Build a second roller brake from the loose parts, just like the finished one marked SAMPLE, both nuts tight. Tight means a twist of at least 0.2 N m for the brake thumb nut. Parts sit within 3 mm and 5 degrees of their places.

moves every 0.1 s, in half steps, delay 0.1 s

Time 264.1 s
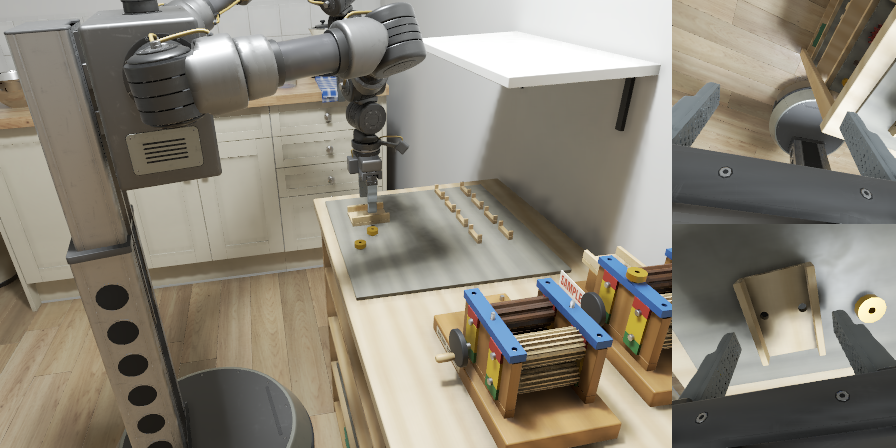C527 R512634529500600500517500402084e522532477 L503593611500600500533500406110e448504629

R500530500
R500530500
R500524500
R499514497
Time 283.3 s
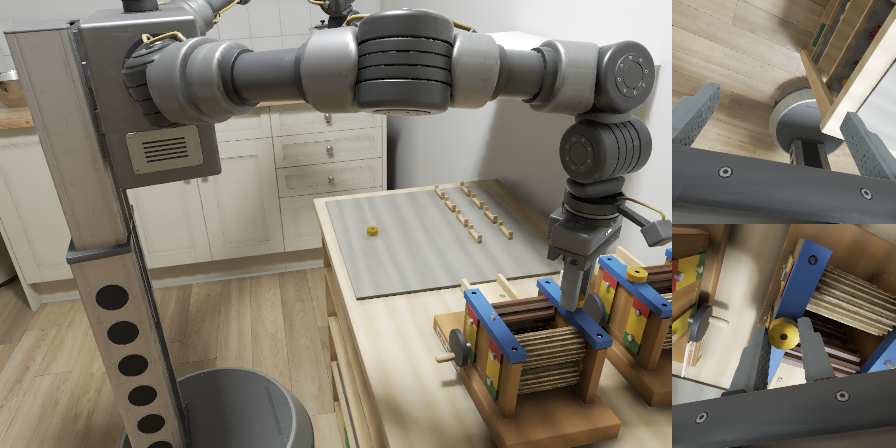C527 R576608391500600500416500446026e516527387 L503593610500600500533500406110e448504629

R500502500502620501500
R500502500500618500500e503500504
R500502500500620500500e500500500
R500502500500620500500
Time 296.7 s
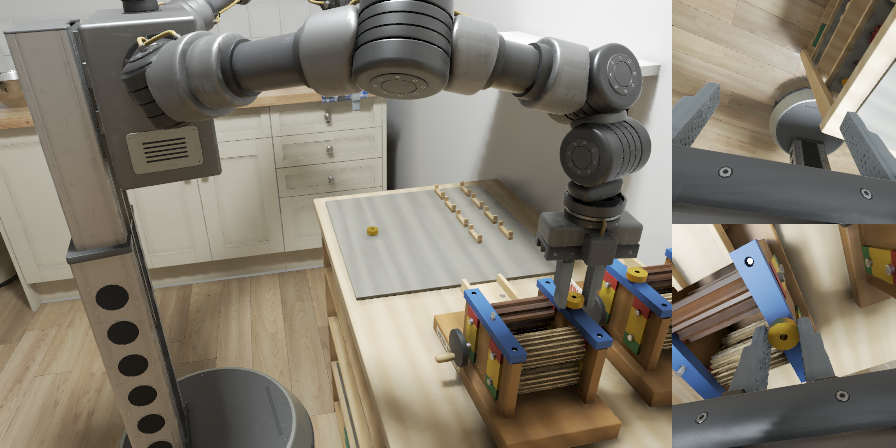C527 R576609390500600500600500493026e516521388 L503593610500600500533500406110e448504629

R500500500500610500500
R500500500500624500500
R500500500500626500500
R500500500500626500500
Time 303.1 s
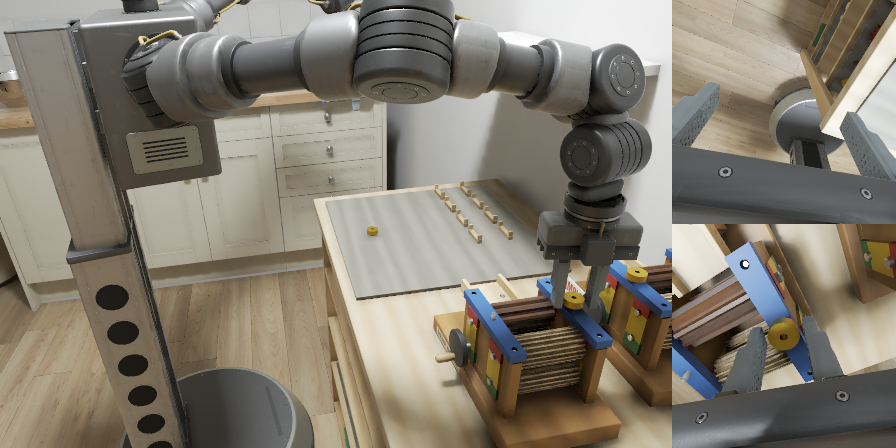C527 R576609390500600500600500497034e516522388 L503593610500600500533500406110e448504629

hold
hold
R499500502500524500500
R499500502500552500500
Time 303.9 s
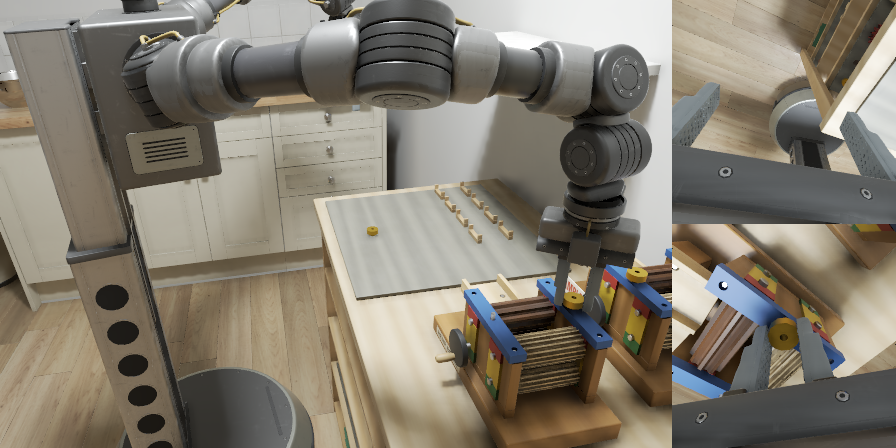C527 R576610391500600500583500444024e517524388 L503593610500600500533500406110e448504629

R500500500500626500500
R500500500500626500500e499506497
R500500500500628500500
R500500500500628500500e500500500
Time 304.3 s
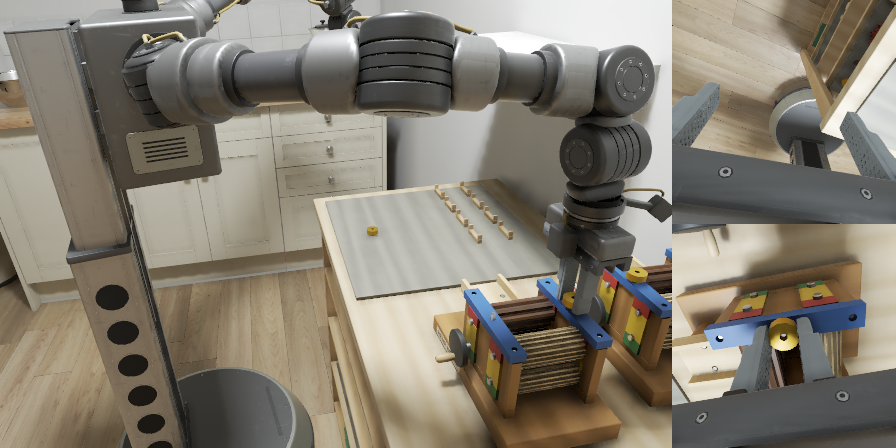C527 R576610391500600500512500401024e517527387 L503593610500600500533500406110e448504629

R501500498500626500500e498494499
R501500498500624500500
R501500498500626500500e500500500
R501500498500628500500e500500500
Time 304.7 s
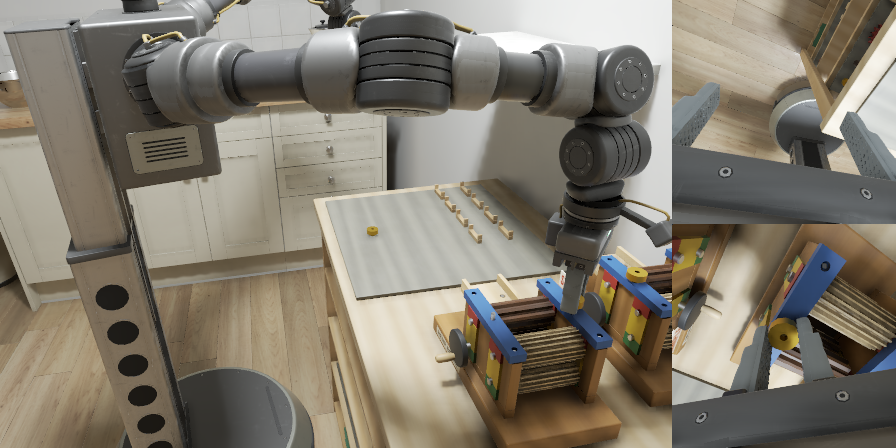C527 R576610391500600500425500434024e517527387 L503593611500600500533500406110e448504629

R501500498500626500500e498494499
R501500498500626500500
R501500498500626500500e500500500
R499500497500626500500e500498500
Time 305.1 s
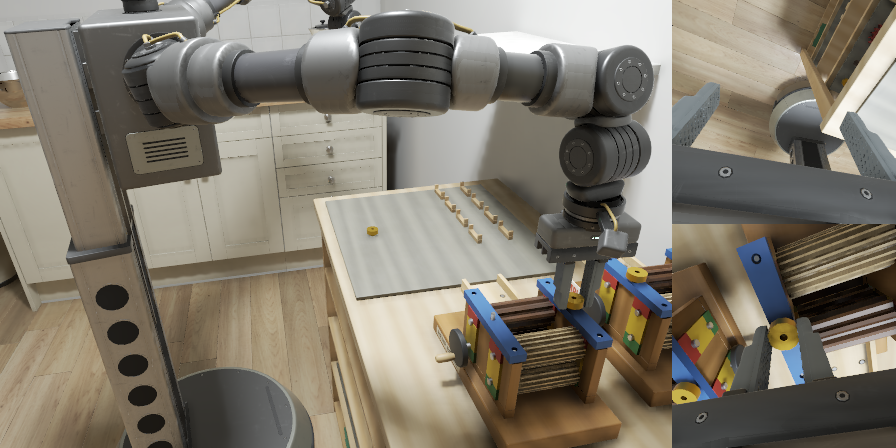C527 R576610391500600500400500504024e517527387 L503593611500600500533500406110e448504629

R499500497500626500500
R499500497500626500500e500500500
R499500497500626500500
R499500497500626500500e501494503
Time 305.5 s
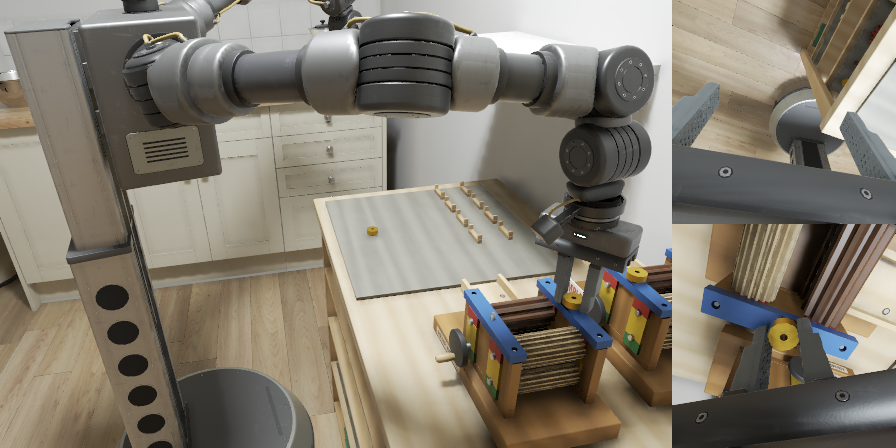C527 R576610391500600500438500578024e516527387 L503593611500600500533500406110e448504629

R498500499500626500500
R498500499500626500500e500498500
R498500499500626500500e500498500
R498500499500624500500
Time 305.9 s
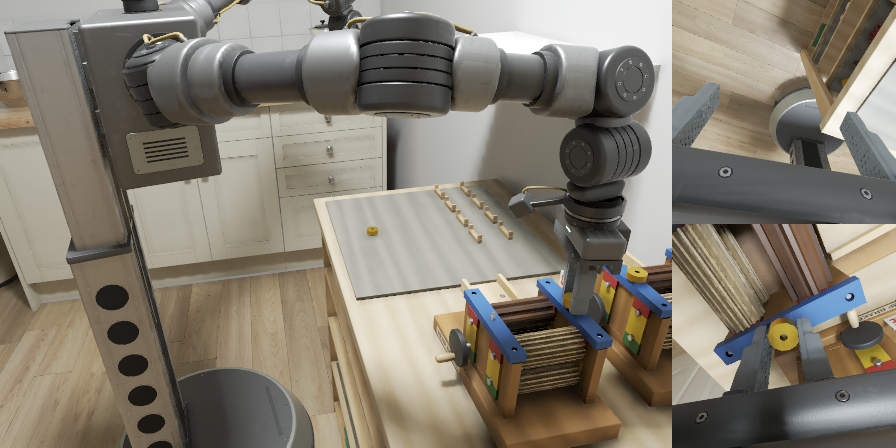C527 R576610391500600500530500596024e517527387 L503593610500600500533500406110e448504629

R498500499500610500500
R498500499500590500500e499508497
R497500501500556500500
R497500501500526500500
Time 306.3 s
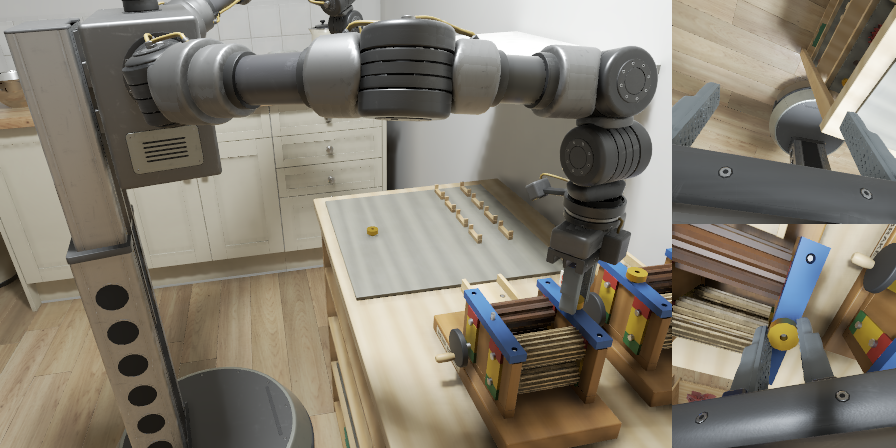C527 R576610391500600499580500561024e517528387 L503593610500600500533500406110e448504629

hold
hold
R497500501500498500510
hold
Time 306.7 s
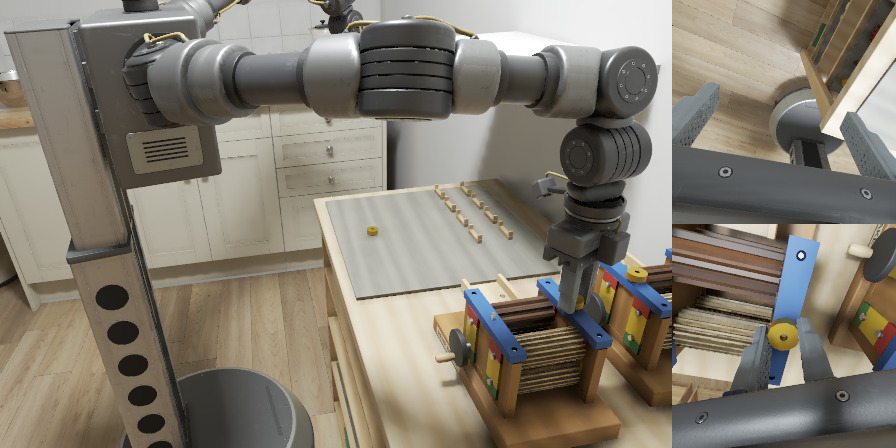C527 R576610391500600499582500558024e517529387 L503593610500600500533500406110e448504629

hold
hold
R500500500500498500500
R501500498500476500500
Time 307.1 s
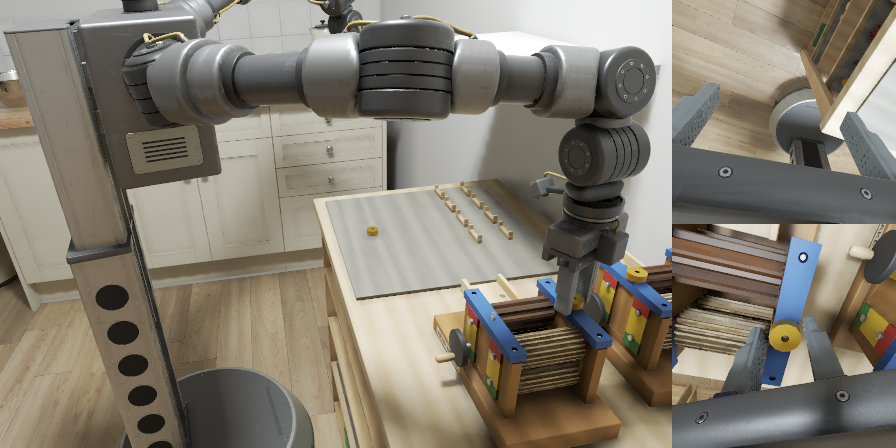C527 R576610391500600499581500558034e517529387 L503593610500600500533500406110e448504629

R500500500500448500500
R500498500500414500500
R499498502500390500500e499484502
R500498500500378500500
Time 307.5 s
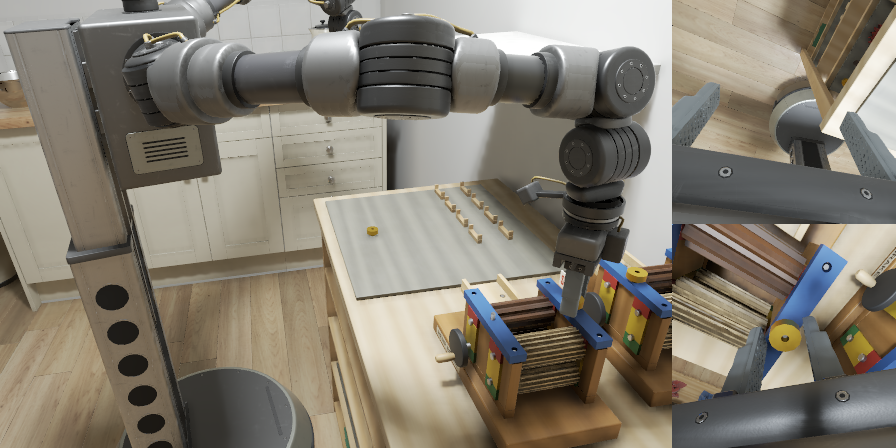C527 R576610390500600500541500591034e516527387 L503593610500600500533500406110e448504629

R500500500500376500500
R500500500500374500500e498478504
R500500500500372500500
R500498500500374500500e502488505
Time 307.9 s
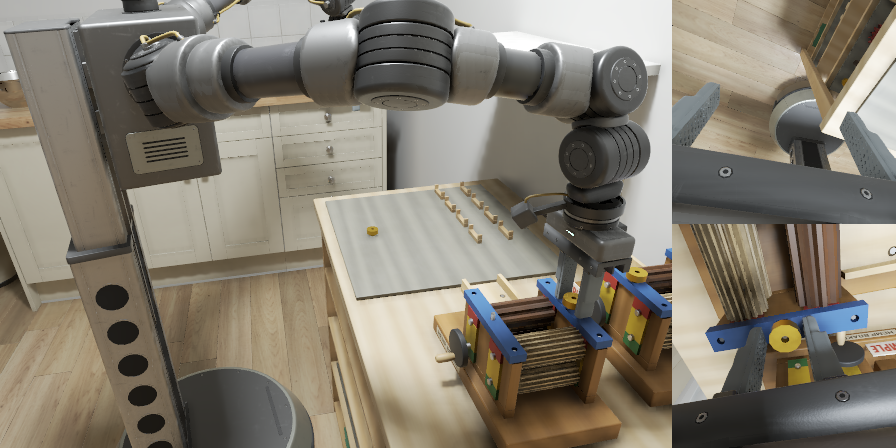C527 R576610391500600500468500595034e516524387 L503593610500600500533500406110e448504629

R500498500500374500500e502504501
R500500500500374500500
R500500500500374500500
R500500500500374500500e503500504
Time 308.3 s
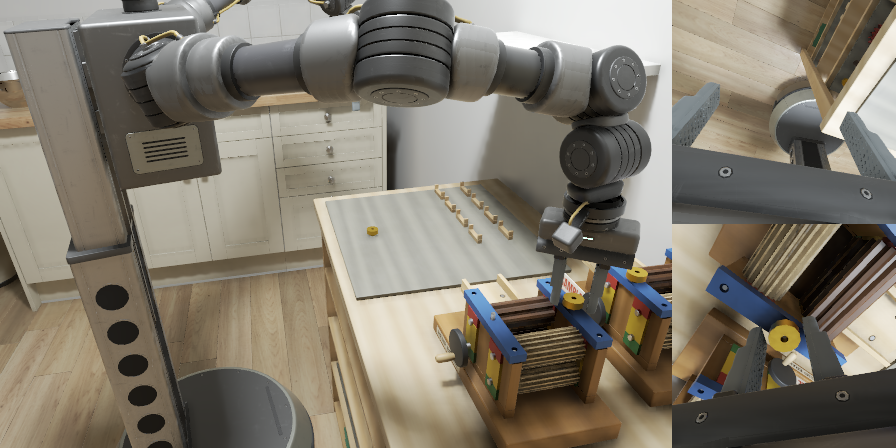C527 R576610390500600500407500538034e516523388 L503593610500600500533500406110e448504629

R499498502500374500500
R498500499500374500500e499506497
R500498500500374500500
R498502499500374500500e500502500
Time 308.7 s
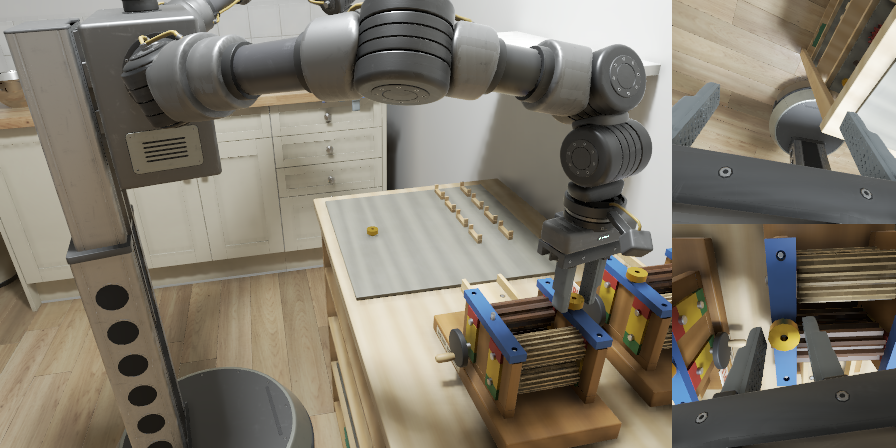C527 R576610390500600500416500445034e517523388 L503593610500600500533500406110e448504629

R500500500500372500500e500502500
R500500500500372500500
R500498500500374500500e498498499
R500498500501374498500e499502497
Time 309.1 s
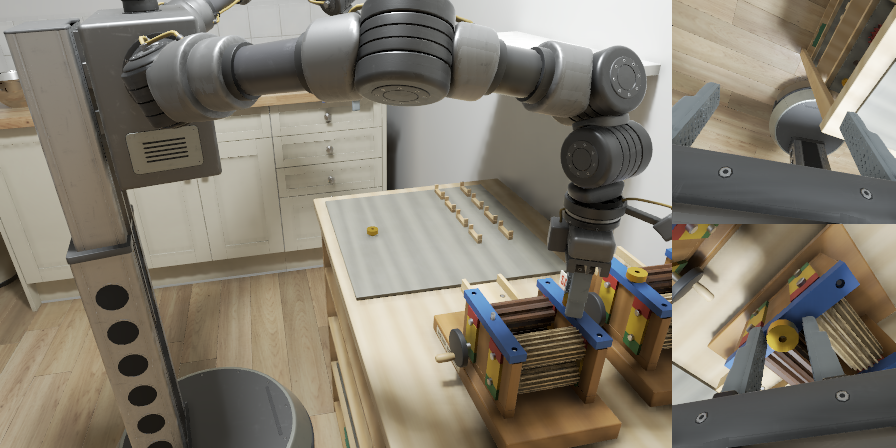C527 R576610390499600500477500403034e517523388 L503593610500600500533500406110e448504629

R500500500500374500500
R500500500500374500500e500500500
R499500502500372500500e499502497
R500500500500374500500
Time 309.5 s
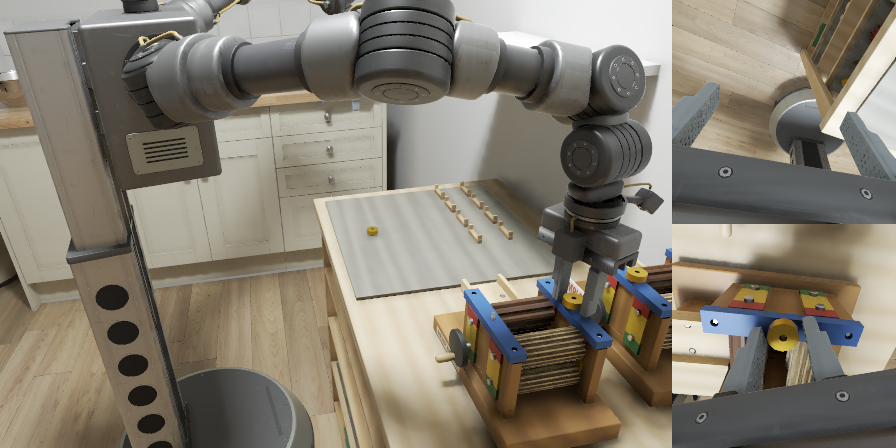C527 R576610391500600500559500419034e517523388 L503593610500600500533500406110e448504629

R500500500500376500500e500500500
R500498500500390500500
R498500499500410500466
R500498500500442500500
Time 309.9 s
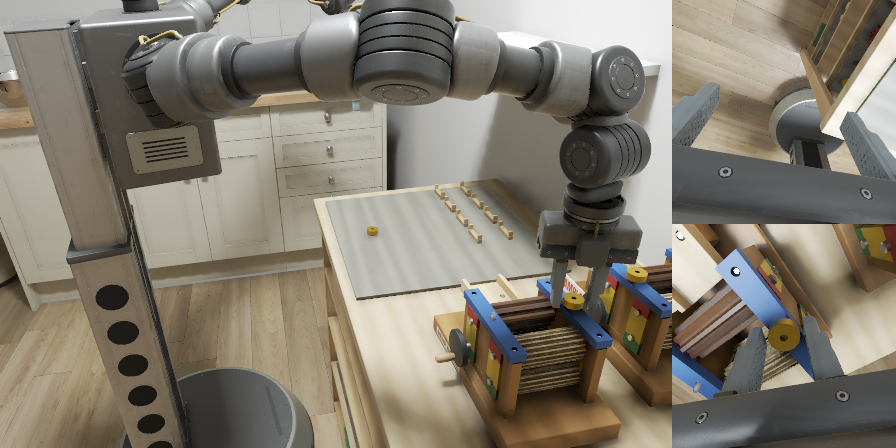C527 R576610390500600500599500485034e517523388 L503593610500600500533500406110e448504629

hold
R499500502500494500500
R499500502500502500500
R500500500500524500500
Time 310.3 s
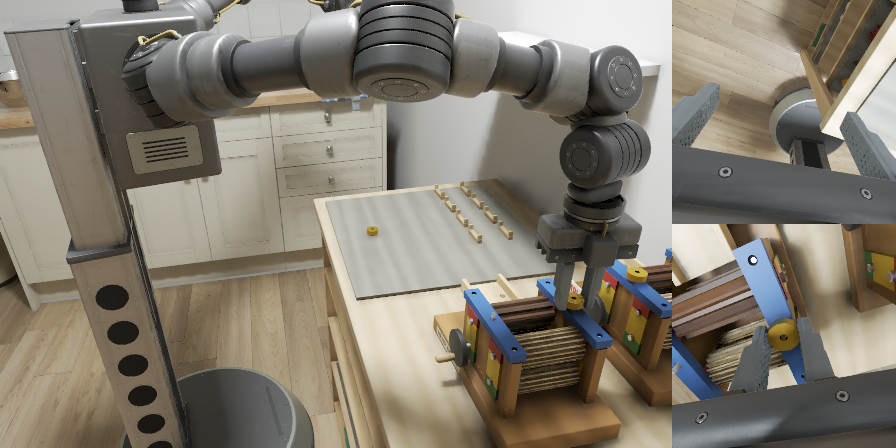C527 R576610390500600500600500503025e516522388 L503593610500600500533500406110e448504629

R500500500500552500500
R500500500500586500500
R499500502500608500500
R500500500500622500500
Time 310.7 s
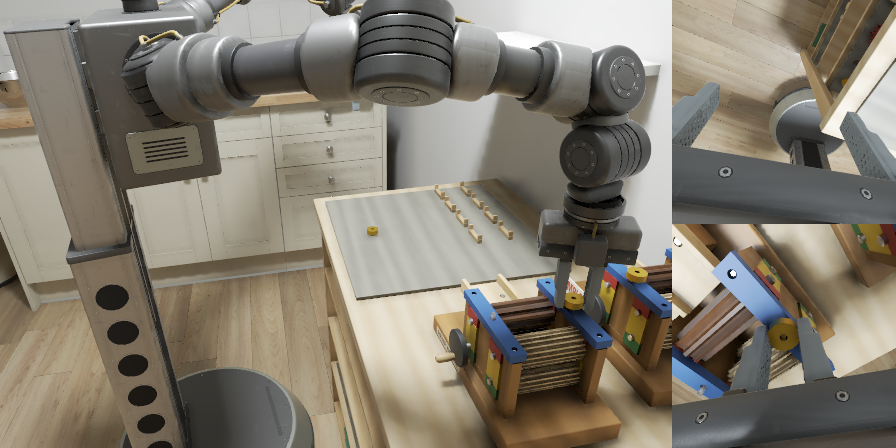C527 R576610390500600500593500463024e517523388 L503593610500600500533500406110e448504629

R500500500500626500500
R500500500501626498500
R500500500501626498500e501508498
R502500501500626500500
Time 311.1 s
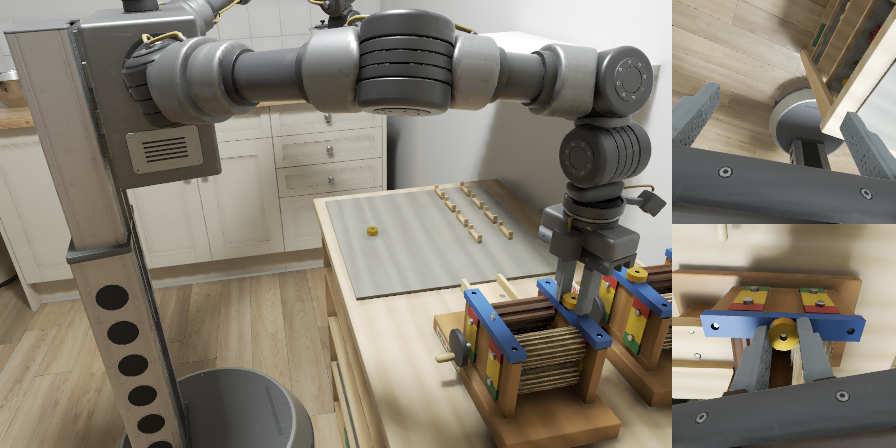C527 R576610391500600500523500403024e517527387 L503593610500600500533500406110e448504629

R502500501500628500500e501498503
R503500499500626500500
R501500498500626500500e500498500
R501500498500626500500
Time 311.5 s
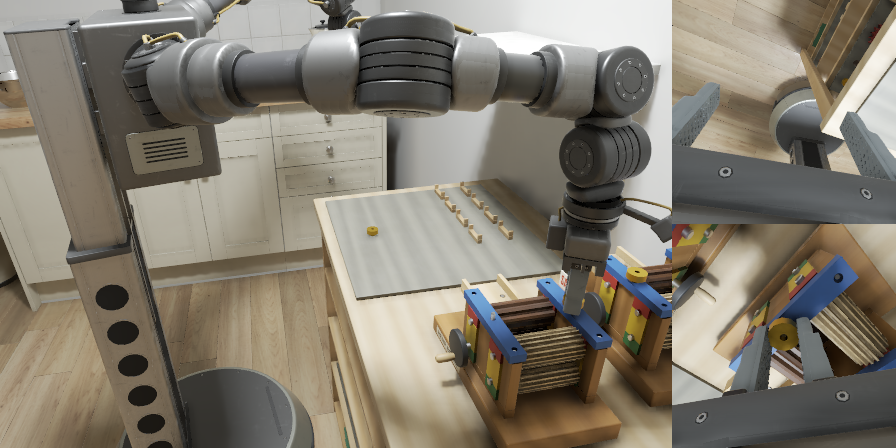C527 R576610391500600500450500413024e517527387 L503593611500600500533500406110e448504629

R501500498500626500500e500498500
R501500498500626500500e498494499
R501500498500624500500
R501500498500600500500
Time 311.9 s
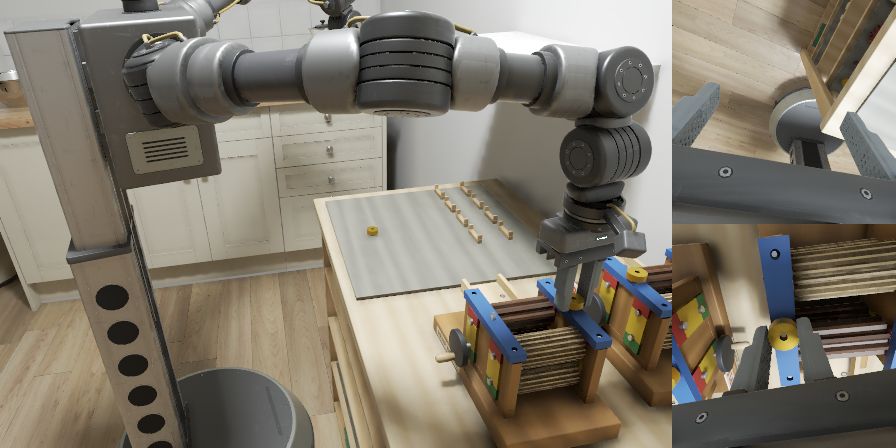C527 R576610391500600501402500481024e517527387 L503593611500600500533500406110e448504629

R499500497500570500500e500498500
R499500497500550500500
R499500497498544499500
R499500497498542499500
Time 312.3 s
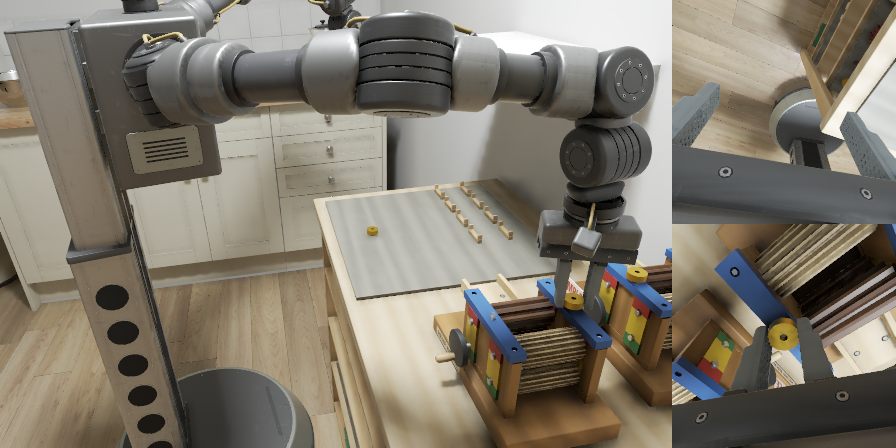C527 R576610391500600500405500532024e517528387 L503593611500600500533500406110e448504629

R499500497500542500500
R499500497500544500500e503500504
R499500497500544500500
R500500500500496500500
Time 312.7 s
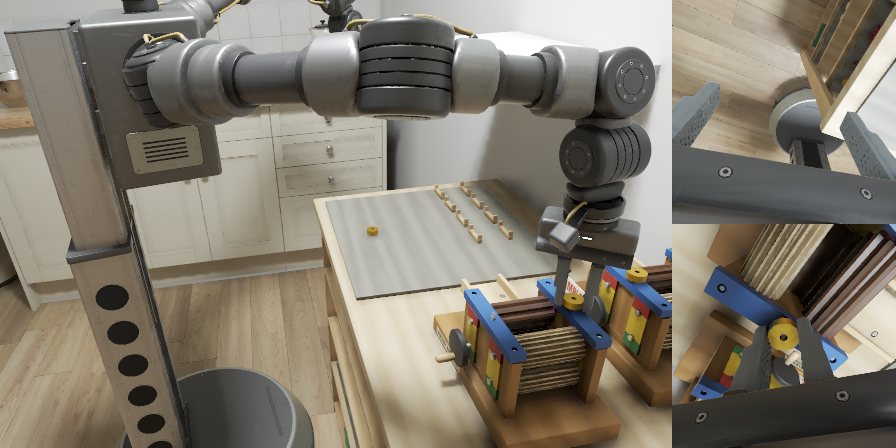C527 R576610391500600500418500557024e517528387 L503593611500600500533500406110e448504629

hold
hold
hold
hold
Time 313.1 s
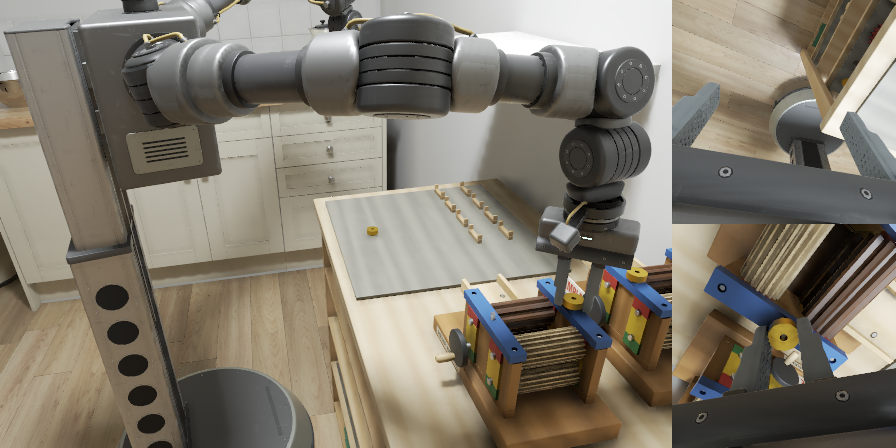C527 R576610391500600500414500550024e517528387 L503593610500600500533500406110e448504629

R498500499500510500500
R498500499500520500500
R498500499500520500500
Re498494499
hold
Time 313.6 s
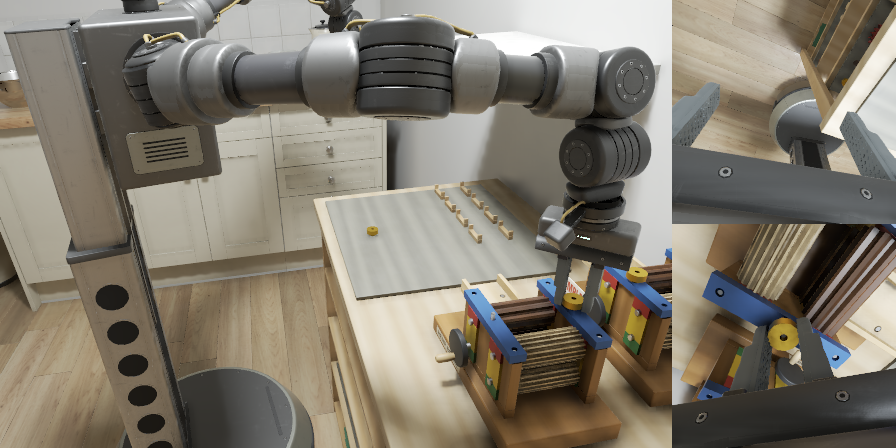C527 R576610391500600500419500558024e516528387 L503593610500600500533500406110e448504629

hold
hold
R500500500500512500500
R500500500500524500500
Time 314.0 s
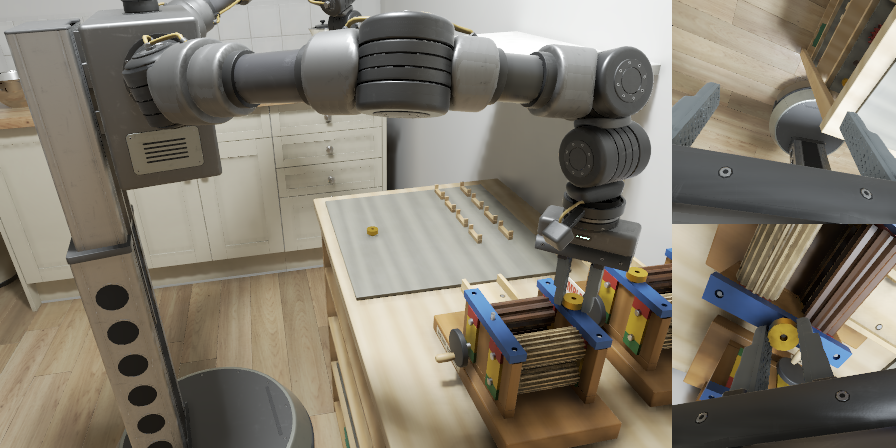C527 R576610391500600500419500559024e516527387 L503593610500600500533500406110e448504629

R500500500500532500500
R498500499500534500500e500496500
R498500499500534500500
R498500499500532500500
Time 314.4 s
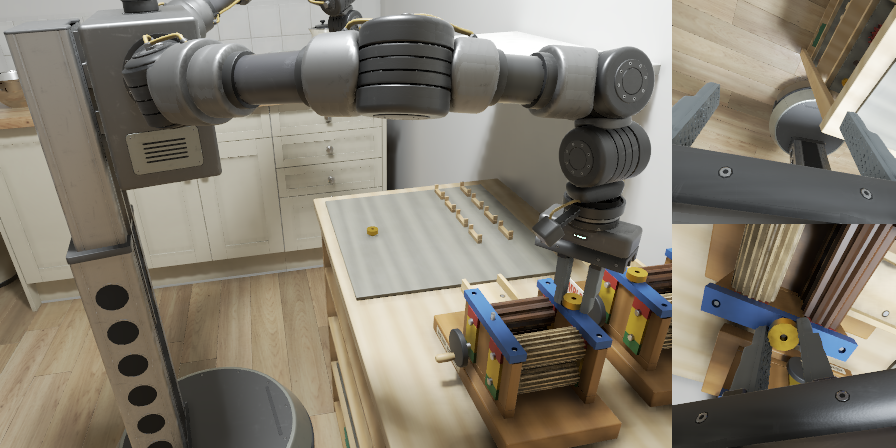C527 R576610391501600500430500572024e516528387 L503593610500600500533500406110e448504629

hold
R498500499500510500500
hold
hold
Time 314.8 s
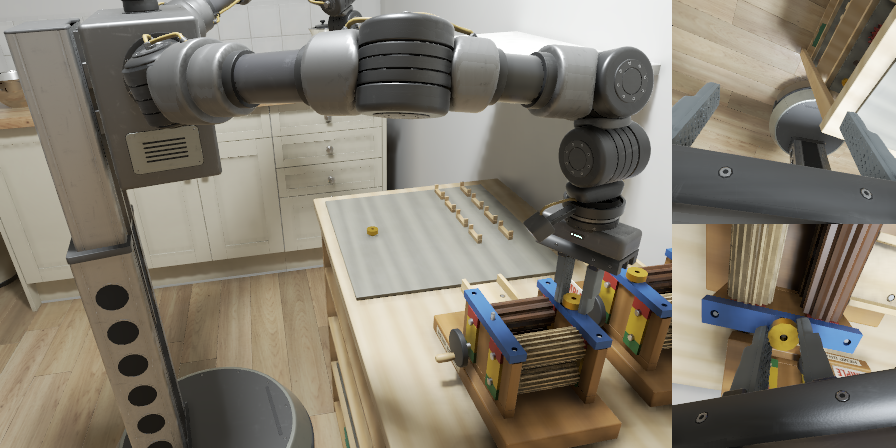C527 R576610391501600500441500581024e516527386 L503593610500600500533500406110e448504629

R500500500500502500514
hold
hold
hold
hold
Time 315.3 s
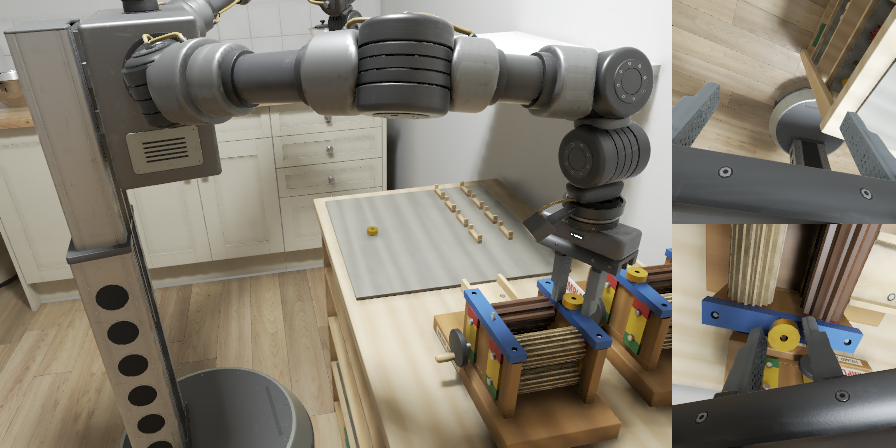C527 R576610391501600500442500581039e516528386 L503593610500600500533500406110e448504629

hold
hold
R497480501
R492464507500496500503e490470493
R467466530500480500500
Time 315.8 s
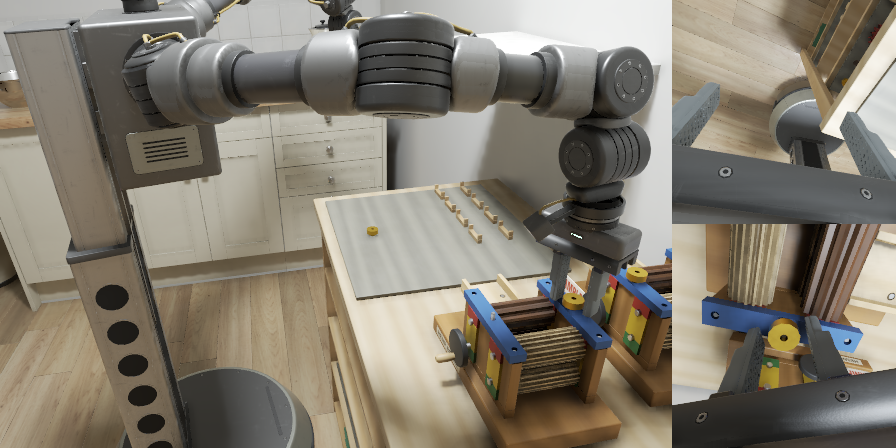C527 R576609391501600500442500581038e516527386 L503593610500600500533500406110e448504629

R437480558500462500500e467470459
R418494580500450500500e462478454
R412502588500444500500e471482468
R412514595501442503500
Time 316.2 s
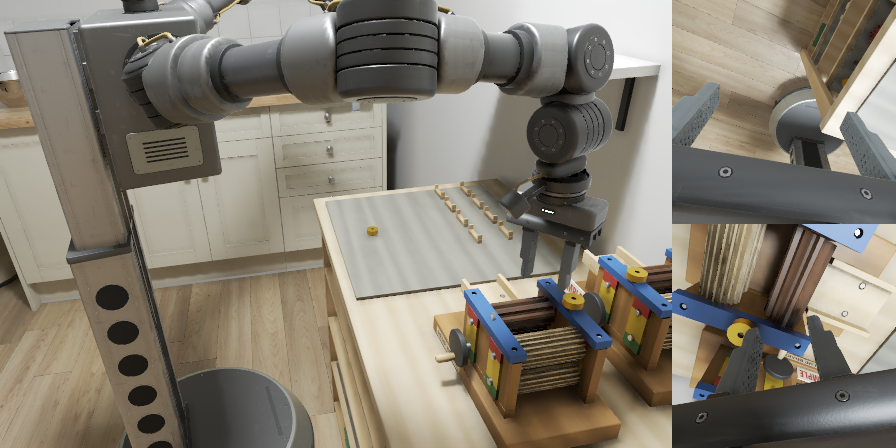C527 R566604400501600500426501567041e510521380 L503593610500600500533500406110e448504629

R418522598501444503500
R422528602501444503500
R427530602502444501500
R429530606502444501500e530500539
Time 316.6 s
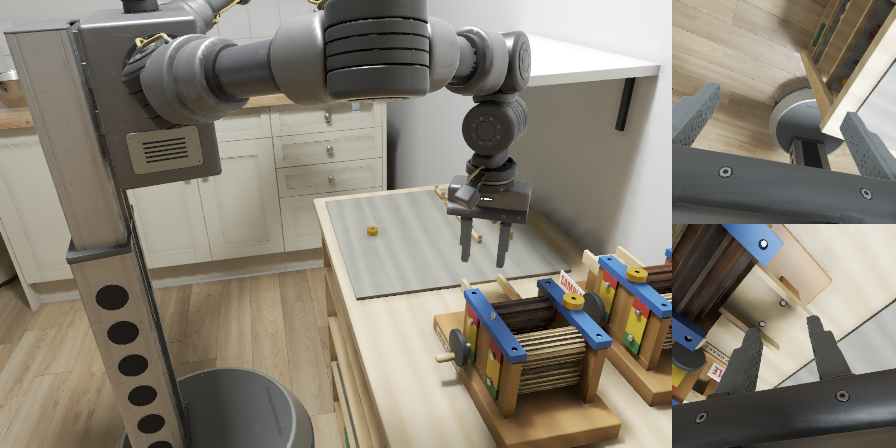C527 R550608419500600500406501534041e509521378 L503593610500600500533500406110e448504629

R429532606500444500500e538498555
R435532608500444500500e544498569
R437532612501444503500
R444530613501444503500
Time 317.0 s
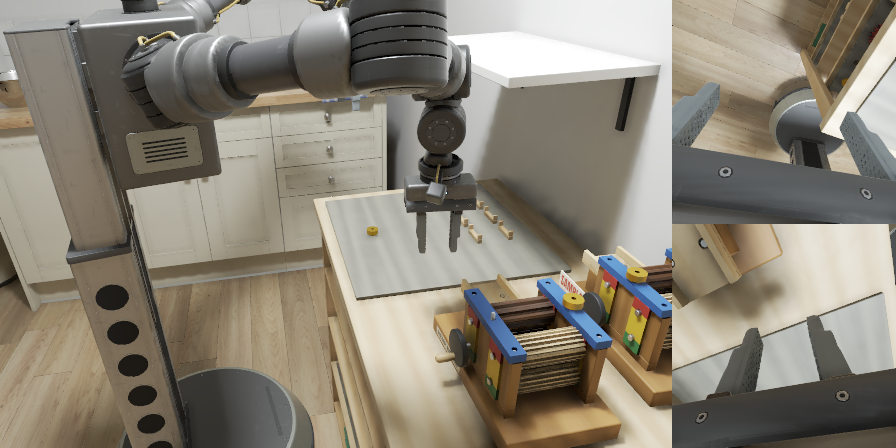C527 R535615442501600499400501492041e519521392 L503593610500600500533500406110e448504629

R446532612502444501500
R450532614502444501500
R454532615502444501500
R460530621500444500500
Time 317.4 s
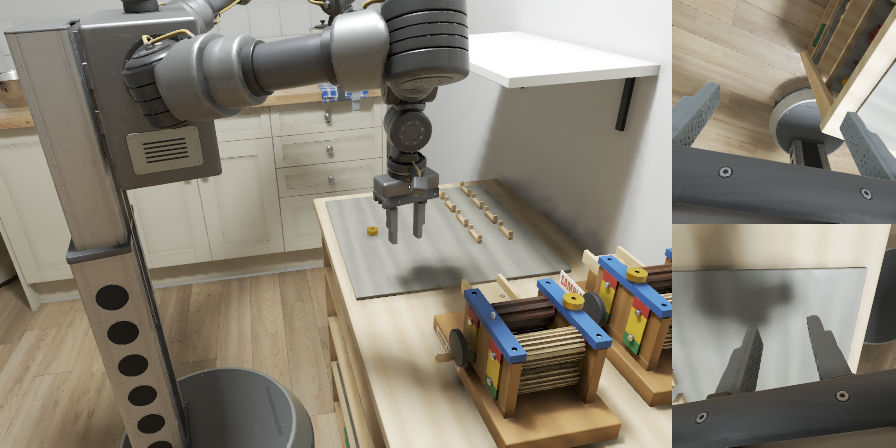C527 R525621462500600500408500460041e525524408 L503593610500600500533500406110e448504629

R464530621500446500500
R468530623500444500500
R471530617502446501500
R475528613503448499500e495520618
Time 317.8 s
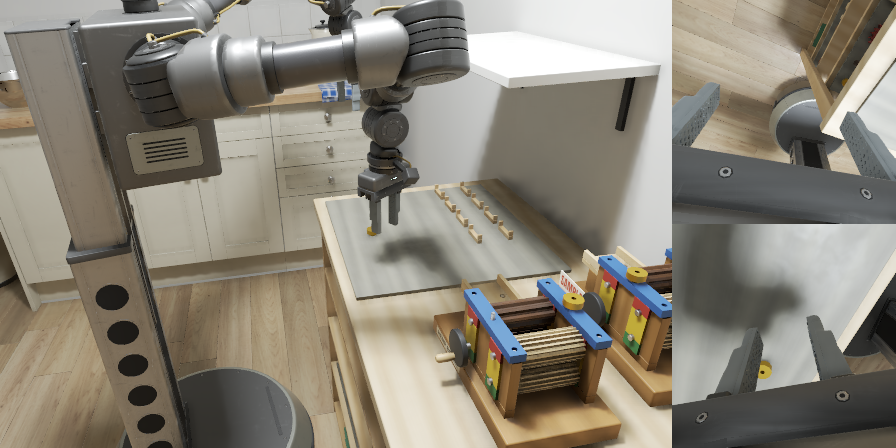C527 R518627485500600499430499428041e531528434 L503593611500600500533500406110e448504629

R479528601501454498500e490516605
R487530572501468498500e489516580
R490530542500482500500e494524544
R497520514e497514519
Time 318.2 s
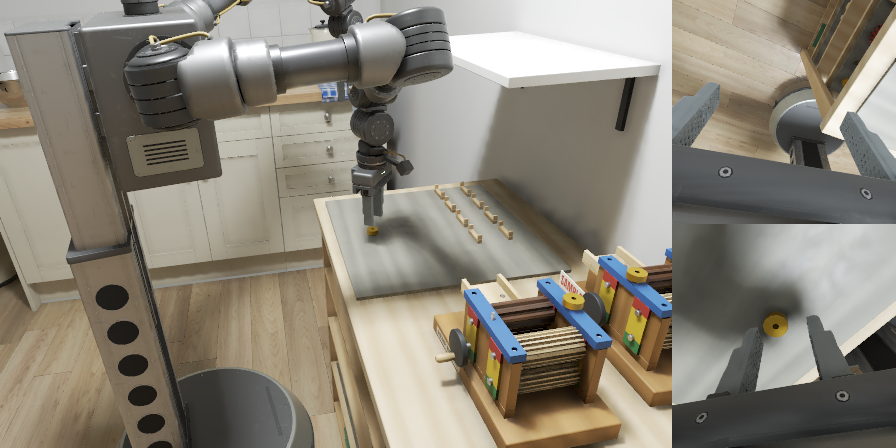C527 R514633505500600500456500410041e529533455 L503593611500600500533500406110e447504629

hold
R503498499
hold
hold
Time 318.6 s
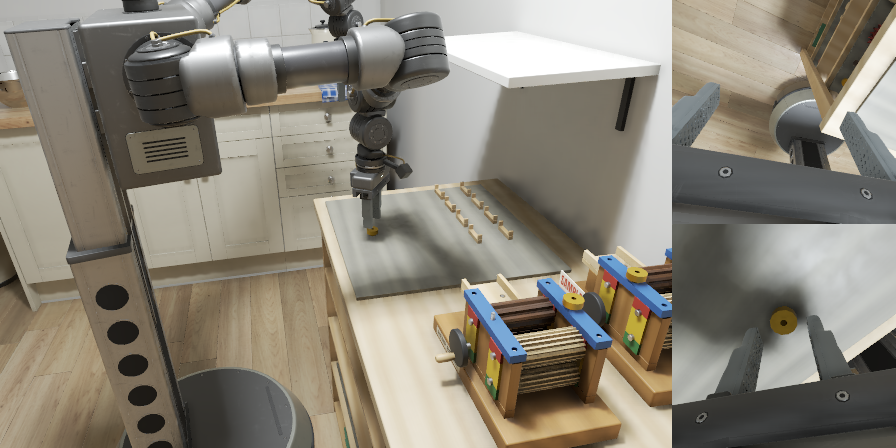C527 R513635507500600500459500409041e529534458 L503593610500600500533500406110e448504629

R502512501
R503526499
R501534498
R498530499
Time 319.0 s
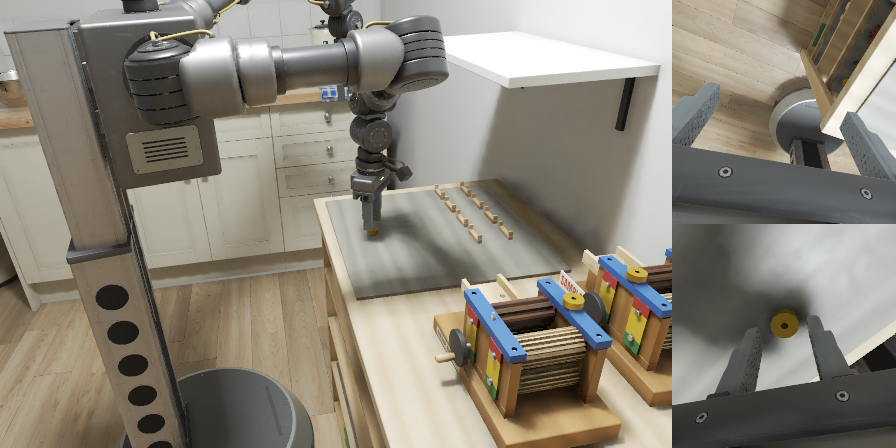C527 R514638507500600500458500409041e529536458 L503593611500600500533500406110e448504629

R498518499
hold
hold
R500498500502500501460
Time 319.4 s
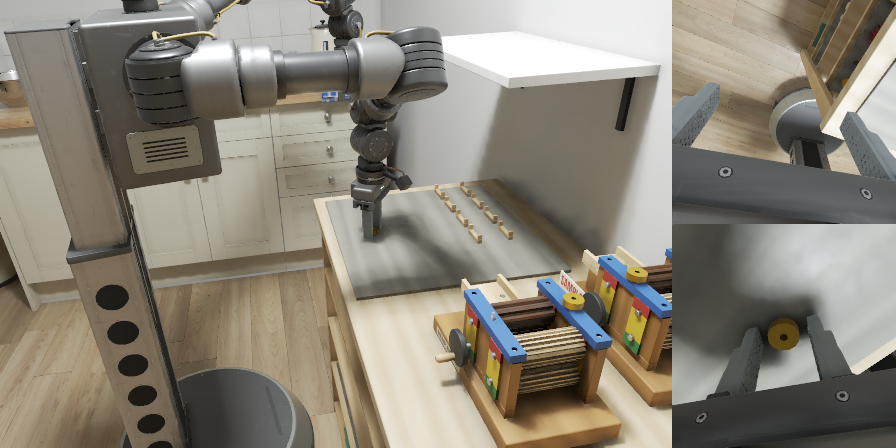C527 R514642507500600500458500409041e529540458 L503593611500600500533500406110e448504629

hold
hold
hold
R500500500
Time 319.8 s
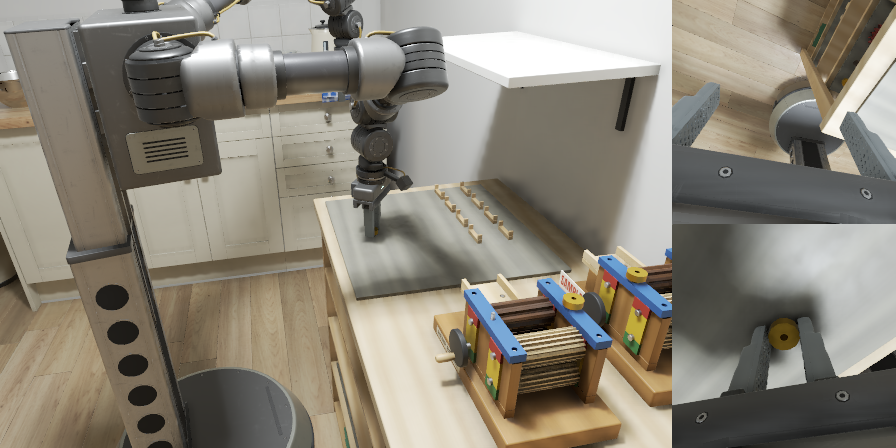C527 R514642507500600500458500409026e529540458 L503593610500600500533500406110e448504629

R500502500
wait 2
R502484496
R504464487500494500500
R512452453500478500500
